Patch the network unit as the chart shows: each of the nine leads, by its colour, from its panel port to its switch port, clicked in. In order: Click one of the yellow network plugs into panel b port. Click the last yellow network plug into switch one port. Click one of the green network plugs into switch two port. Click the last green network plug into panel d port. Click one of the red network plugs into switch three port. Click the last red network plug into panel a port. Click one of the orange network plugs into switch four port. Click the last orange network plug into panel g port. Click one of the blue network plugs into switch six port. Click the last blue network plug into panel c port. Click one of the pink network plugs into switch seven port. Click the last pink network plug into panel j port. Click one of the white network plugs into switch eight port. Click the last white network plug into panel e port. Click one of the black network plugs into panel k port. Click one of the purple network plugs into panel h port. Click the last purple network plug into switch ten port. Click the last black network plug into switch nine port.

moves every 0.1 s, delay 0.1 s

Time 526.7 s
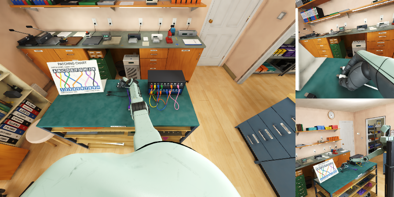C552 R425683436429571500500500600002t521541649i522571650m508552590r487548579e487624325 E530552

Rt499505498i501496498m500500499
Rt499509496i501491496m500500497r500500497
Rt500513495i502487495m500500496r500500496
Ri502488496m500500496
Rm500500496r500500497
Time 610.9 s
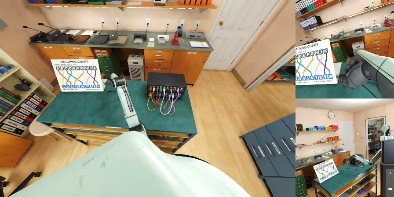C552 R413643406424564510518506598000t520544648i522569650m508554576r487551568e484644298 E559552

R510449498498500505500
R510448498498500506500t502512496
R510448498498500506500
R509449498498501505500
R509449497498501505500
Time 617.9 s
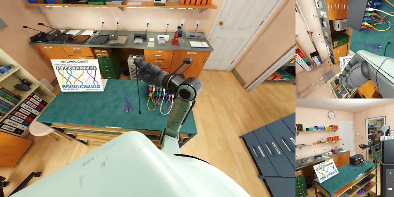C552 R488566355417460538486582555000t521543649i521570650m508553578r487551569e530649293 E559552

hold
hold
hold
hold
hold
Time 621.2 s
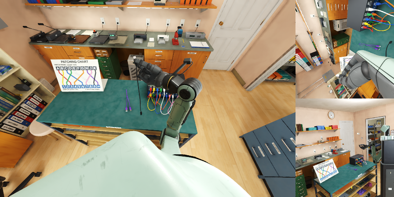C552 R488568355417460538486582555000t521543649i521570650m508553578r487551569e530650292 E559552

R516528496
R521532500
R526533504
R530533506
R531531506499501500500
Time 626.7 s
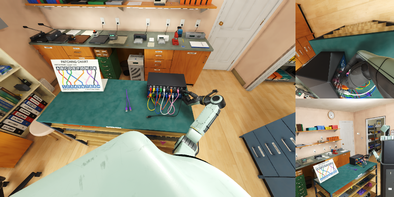C552 R573655387435499576496600498000t521544648i521570650m508554576r487552567e551648282 E559552

Rt502516494i503482493
R499499502t503519493i504480492
hold
hold
R499499503
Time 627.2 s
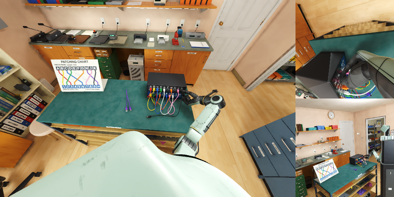C552 R573655387435499576496600498000t521545648i523570650m508554576r487552567e551648282 E559552

R499499504
R499498505500500500500
R500498504499500501500
R500498503499500501500
R499498503499499500500
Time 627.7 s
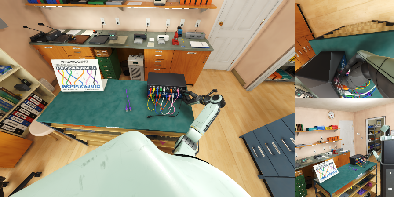C552 R573655388435500576496600497000t521545648i523570650m508554576r487552567e551648283 E559552

R500498504499496500500
R502499505499494500500
R500499504499499500500
R497498503498505500500
R496498503499508500500
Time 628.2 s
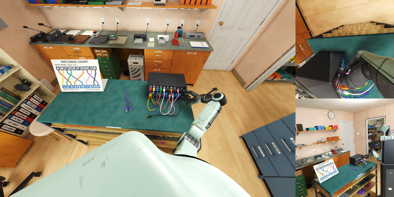C552 R573655388432502573496600494000t521545648i523569650m508554576r487552567e553645285 E559552

R495498503500509500500t504518494
R497499503500503500500
R500499504501495500500
R502499505501495500500
hold
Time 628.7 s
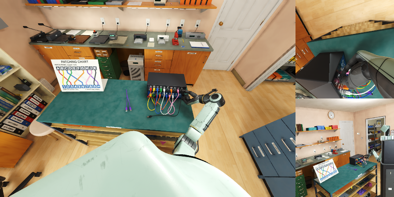C552 R573654388436503577496600493000t521545648i523570650m508554576r487552567e552647284 E559552

hold
R499499502
R499499501
Rt505518493
hold
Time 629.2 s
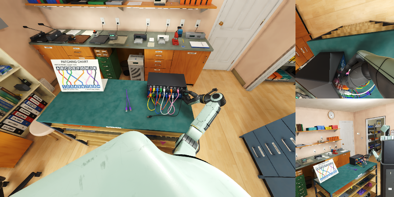C552 R573655388435503576496600493000t522545648i523570650m508554576r487552567e552647284 E559552

hold
Rt502509497i501490496
Rt499500500i500499500
Ri500501500
Rt500499500
R499500501i500500499
Rt501498500
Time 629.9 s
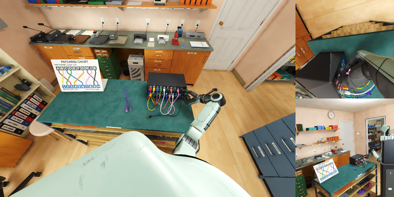C552 R573654388435503576496600493001t521543648i523572651m508554576r487552567e552647284 E559552

Rt501495500i500504500m500500501r500500501
Rt499494500i498505500m500499506r500498505
Rt498496500m500498509r500499506
Ri498501500m500498509r500499506
Rm500498505r500499506
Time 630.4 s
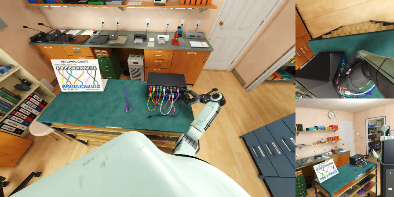C552 R573654388435503576496600493008t521537648i521577650m508552581r487550572e552647284 E559552

Ri500499500m500500503r500498505
R500500499499500500500i500499500m500501502r500498504
R500499499498500500500m500501502
R499499499496500499500m500501502
R498499499495501498500
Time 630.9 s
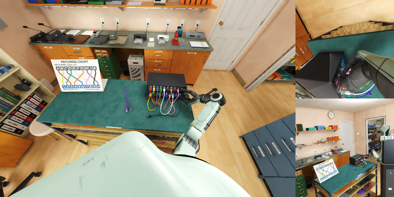C552 R573654388435504576496600491008t520537648i521576650m508552588r487548579e552647284 E559552

R498498499495501498500
R499498499495501498500m500500501
R500499499497501499500
hold
hold
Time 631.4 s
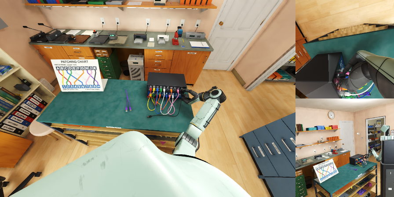C552 R572654387437512577499599483008t520537648i521576650m508552589r487548579e552646286 E559552

hold
Rt499502500i500496500
Rt499504500i500495500
Ri501495500
Rt500504500i500499500
Rt500503501i500501500
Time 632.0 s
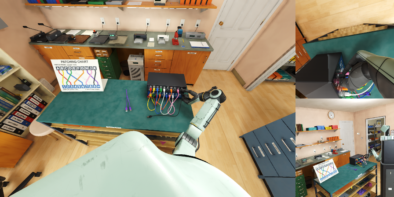C552 R572654387437512577498599483003t519540648i521572650m508552590r487548579e552646285 E559552

Rt500503500
Rt500504500
Rt500506500
hold
Rt501510496i502486496m500500498r500501499
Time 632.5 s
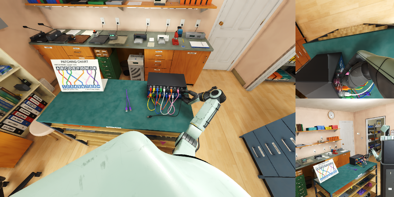C552 R572654387437512577498599483000t519545649i521574651m508552590r487548579e552646285 E559552

Rt503521490i505474490m500499496r500500497
Rt504531485i506465484r500500496
Rt504533485i505466484m500500496
Rm500500496r500500497
Rm500500496r500500497
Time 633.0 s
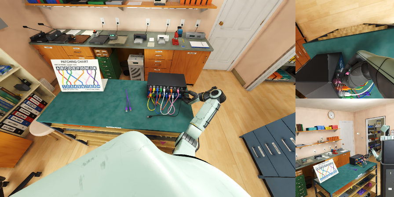C552 R572654387437512576498599483000t520547648i523571650m508552585r487548575e552646285 E559552

Rm500500496r500500497
Rm500500496r500501497
hold
Rm500501497r500501497
R500499501498500500500
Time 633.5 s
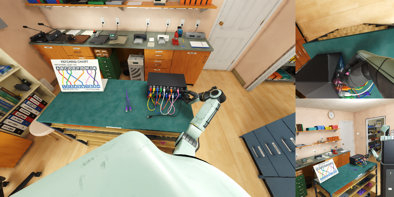C552 R572654387437512576498599483000t519547648i523571650m508552579r487549571e552646285 E559552

R499498503496500500500
R499497505494500500500m500501498r500502498
R499497506494500500500
R498498508495503500500
R496500508495507500500
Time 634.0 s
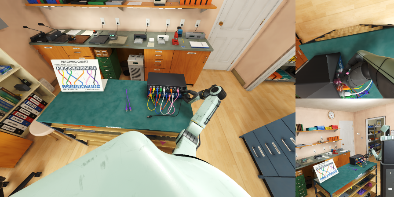C552 R572654388437518575498597475000t518548648i523572650m508554576r487551567e553643289 E559552

R497499509494504500500
R500498510494496501500
R503498510495491501500
R504498509496490501500
R501499507499495501500
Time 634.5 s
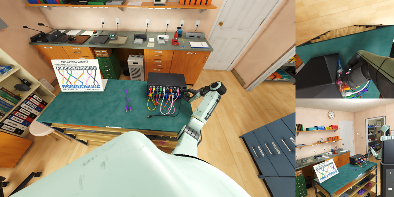C552 R572653390435525572497593465000t515550647i523573651m508554575r487552567e556638294 E559552

R498500506501504499500t510528488
R495501505502509497500
R493500505503511497500
R495500505502505498500
R499499507500496500500
